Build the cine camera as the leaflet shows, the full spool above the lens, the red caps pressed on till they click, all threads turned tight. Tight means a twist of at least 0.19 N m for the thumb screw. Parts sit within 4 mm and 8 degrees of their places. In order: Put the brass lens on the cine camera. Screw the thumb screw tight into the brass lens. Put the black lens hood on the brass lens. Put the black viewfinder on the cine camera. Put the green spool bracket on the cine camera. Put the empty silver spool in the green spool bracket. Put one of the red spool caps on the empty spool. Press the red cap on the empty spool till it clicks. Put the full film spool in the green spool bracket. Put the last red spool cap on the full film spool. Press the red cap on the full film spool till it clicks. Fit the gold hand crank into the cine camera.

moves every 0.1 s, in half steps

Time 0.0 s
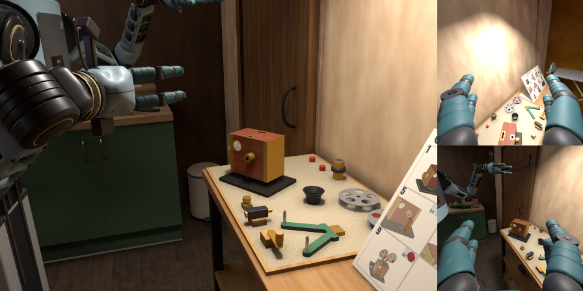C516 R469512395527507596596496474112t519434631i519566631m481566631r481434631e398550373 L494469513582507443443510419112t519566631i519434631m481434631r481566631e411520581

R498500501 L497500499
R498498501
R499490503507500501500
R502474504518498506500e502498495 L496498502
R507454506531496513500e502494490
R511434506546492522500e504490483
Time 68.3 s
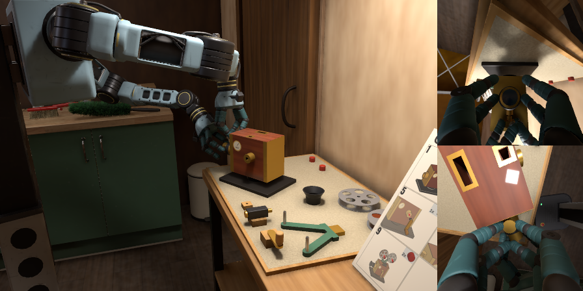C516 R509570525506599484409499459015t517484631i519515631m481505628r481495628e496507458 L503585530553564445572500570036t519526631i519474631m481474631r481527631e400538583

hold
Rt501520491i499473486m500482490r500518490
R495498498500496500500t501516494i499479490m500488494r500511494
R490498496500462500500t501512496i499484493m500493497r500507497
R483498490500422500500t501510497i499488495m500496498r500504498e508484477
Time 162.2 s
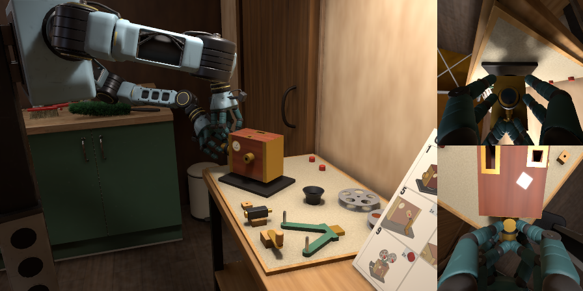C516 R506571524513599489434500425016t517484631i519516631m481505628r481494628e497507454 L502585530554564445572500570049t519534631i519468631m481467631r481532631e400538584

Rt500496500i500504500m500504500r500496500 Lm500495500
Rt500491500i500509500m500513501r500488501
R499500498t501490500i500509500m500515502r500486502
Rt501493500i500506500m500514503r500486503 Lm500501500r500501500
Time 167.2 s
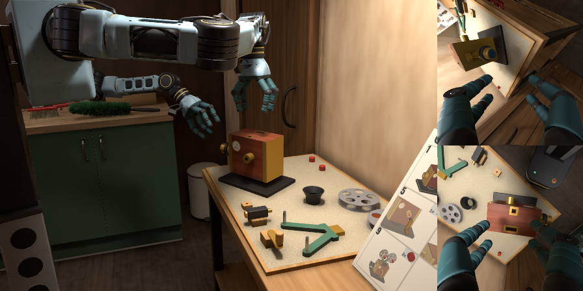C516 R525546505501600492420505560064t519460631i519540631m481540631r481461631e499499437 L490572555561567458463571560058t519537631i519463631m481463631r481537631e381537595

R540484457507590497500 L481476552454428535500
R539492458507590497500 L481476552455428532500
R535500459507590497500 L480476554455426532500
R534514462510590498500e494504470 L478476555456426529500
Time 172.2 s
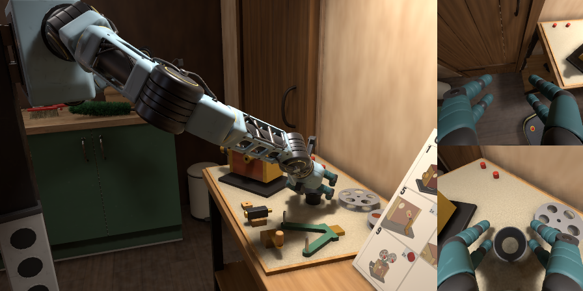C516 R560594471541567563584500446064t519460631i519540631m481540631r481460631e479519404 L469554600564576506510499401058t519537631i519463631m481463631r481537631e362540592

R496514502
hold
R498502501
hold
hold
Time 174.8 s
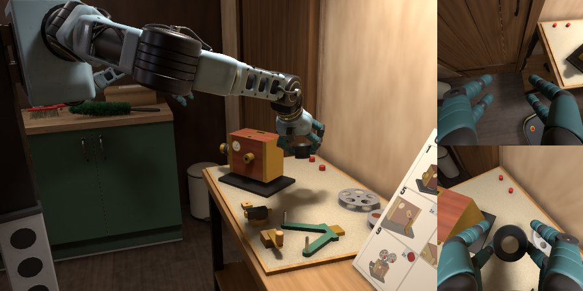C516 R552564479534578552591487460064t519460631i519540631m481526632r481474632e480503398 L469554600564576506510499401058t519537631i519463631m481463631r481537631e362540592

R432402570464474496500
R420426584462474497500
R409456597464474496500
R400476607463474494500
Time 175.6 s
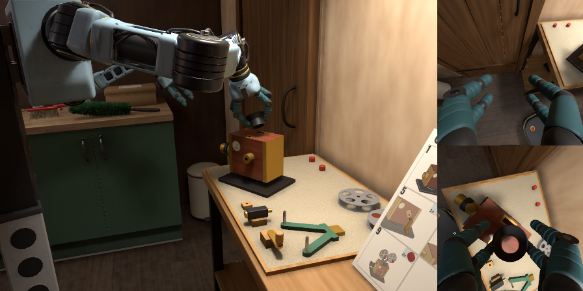C516 R524553509534590526594467492064t519460631i519540631m481526632r481474632e492505417 L469554600564576506510499401058t519537631i519463631m481463631r481537631e362540592

R407498594470490460500
R408500591472492455500
R411506588472492453500e514520651
R416512583472492453500
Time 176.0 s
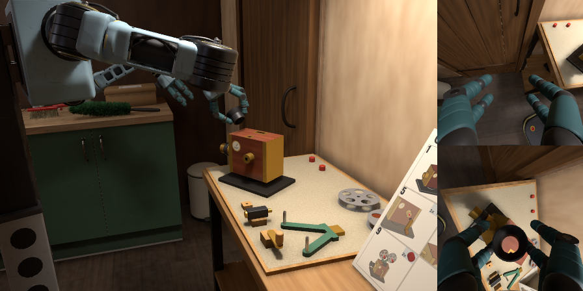C516 R510553523554583513583445504064t519460631i519540631m481526632r481474632e496510438 L469554600564576506510499401058t519537631i519463631m481463631r481537631e362540592

R423526576471494452500
R430542566471494452500
R439564556471494452500
R447582549472492453500
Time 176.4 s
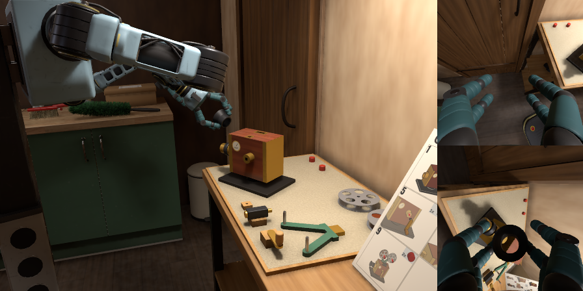C516 R500560534574567503566426517064t519460631i519540631m481526632r481474632e493514461 L469554600564576506510499401058t519537631i519463631m481463631r481537631e362540592

R453596542472492453500e436542610
R457606538472492453500e424548602
R465604530474492454500e416550590
R474596522477492460500
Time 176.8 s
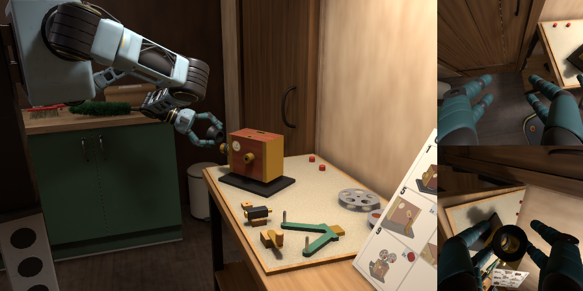C516 R494576540589545497544416531064t519460631i519540631m481526632r481474632e481521479 L468554600564576506510499401058t519537631i519463631m481463631r481537631e362540592

R488574507480494469500
R500554494486496478500
R510532483
R514516481496498495500
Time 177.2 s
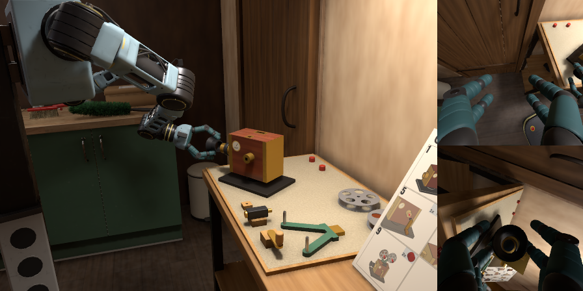C516 R494584540594533496532413539064t519460631i519540631m481526632r481474632e473527484 L468554600564576506510499401058t519537631i519463631m481463631r481537631e362540592

R511506485
hold
hold
hold
hold
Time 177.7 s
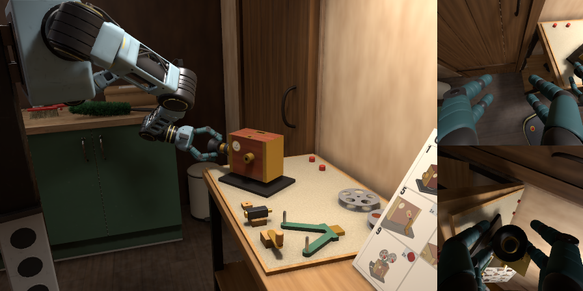C516 R495585539594533496532414540064t519460631i519540631m481526632r481474632e473527483 L469554600564576506510499401058t519537631i519463631m481463631r481537631e362540592

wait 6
R502500495
hold
hold
hold
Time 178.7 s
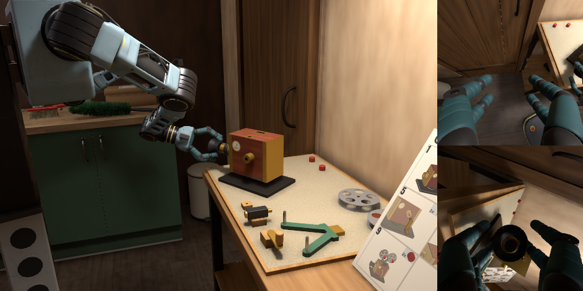C516 R495585538594533496532414540064t519460631i519540631m481526632r481474632e474527483 L469554600564576506510499401058t519537631i519463631m481463631r481537631e362540592

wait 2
R500500496499498498500
R500500494498498496500
R501500491496496495500
R501500491496496495500
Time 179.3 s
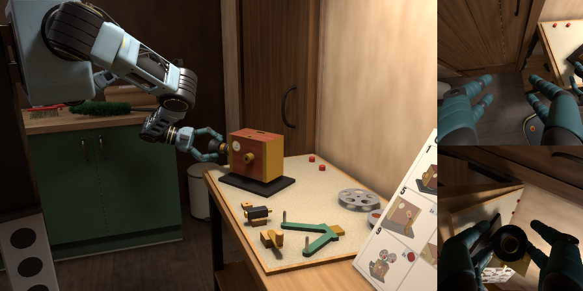C516 R495585538595531497530414541064t519460631i519540631m481526632r481474632e474527482 L469554600564576506510499401058t519537631i519463631m481463631r481537631e362540592

R502500490494496496500
R504500490
R508498488
R510498487
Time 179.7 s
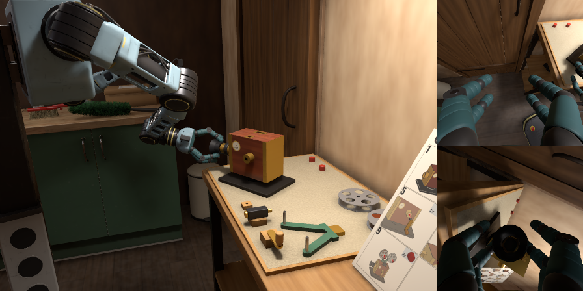C516 R496585536595530498528414544064t519460631i519540631m481526632r481474632e474527482 L469554600564576506510499401058t519537631i519463631m481463631r481537631e362540592

R510496487
R510496487
R510496487
R510496487503500501500
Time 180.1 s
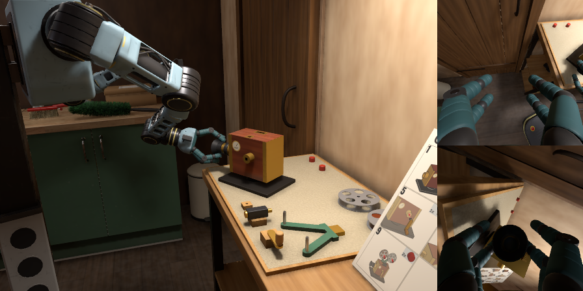C516 R498585535595530498528414544064t519460631i519540631m481526632r481474632e476527480 L469554600564576506510499401058t519537631i519463631m481463631r481537631e362540592

R508496488
R507496491506500504500
R507494491507502506500
R505494491507502506500
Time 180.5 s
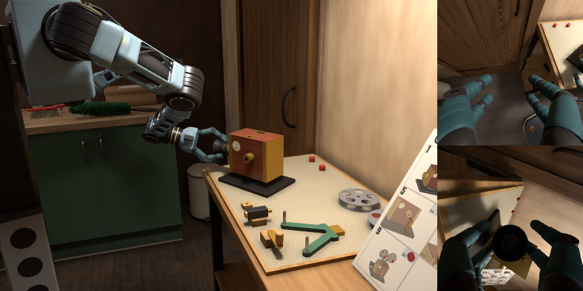C516 R499584534595532498530414541064t519460631i519540631m481526632r481474632e478526478 L469554600564576506510499401058t519537631i519463631m481463631r481537631e362540592

R505494491507502506500
R505494491507502506500e512490493
R506494493508502508500
R506496493507502506500
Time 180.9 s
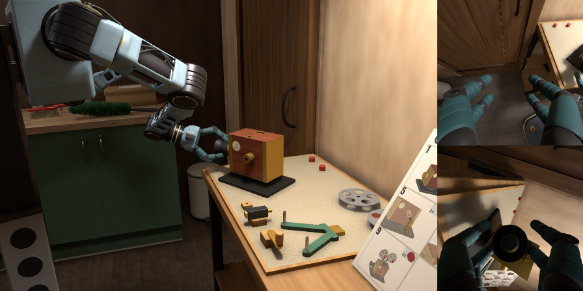C516 R500584533594535498533414538064t519460631i519540631m481525632r481474632e480525477 L469554600564576506510499401058t519537631i519463631m481463631r481537631e362540592

R504496494507502506500
hold
hold
hold
hold
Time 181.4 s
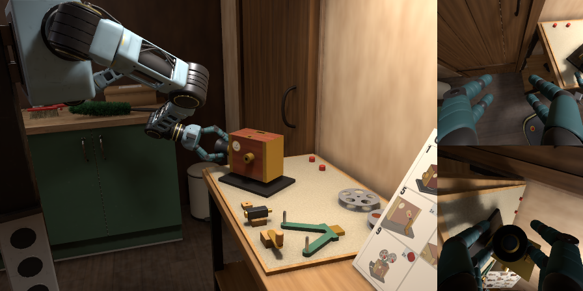C516 R500584532593537499535413535064t519460631i519540631m481525632r481474632e481524475 L468554600564576506510499401058t519537631i519463631m481463631r481537631e362540592

hold
R500498496
R502498495500502500500
R504498494500506500500
R506498493500508500500
R506498493500508500500
R500498496500500500500
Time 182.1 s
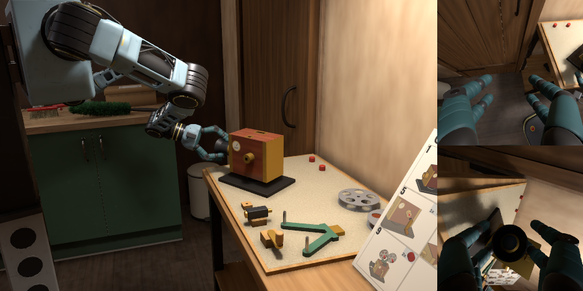C516 R501583532593538496537414534064t519460631i519540631m481525632r481474632e481525476 L468554600564576506510499401058t519537631i519463631m481463631r481537631e362540592

hold
hold
hold
hold
hold
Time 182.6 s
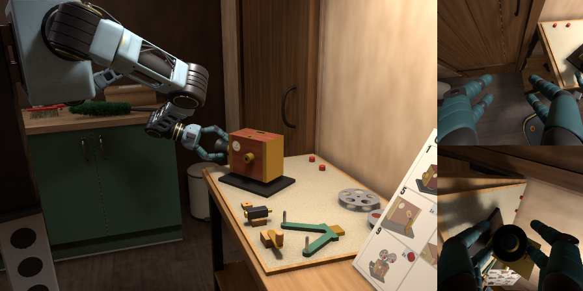C516 R500583532593538497536414535064t519460631i519540631m481525632r481474632e481524476 L469554600564576506510499401058t519537631i519463631m481463631r481537631e362540592

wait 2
R502500495499502498500
R504498494
R506498493497504497500
R508498492497504497500
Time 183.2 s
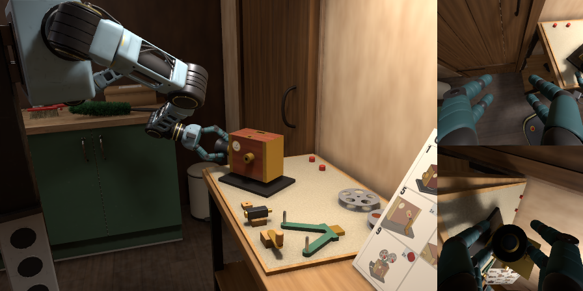C516 R501583532593537495536414535064t519460631i519540631m481525632r481474632e481525476 L468554600564576506510499401058t519537631i519463631m481463631r481537631e362540592

R508498492496504495500
R500498496500500500500
hold
hold
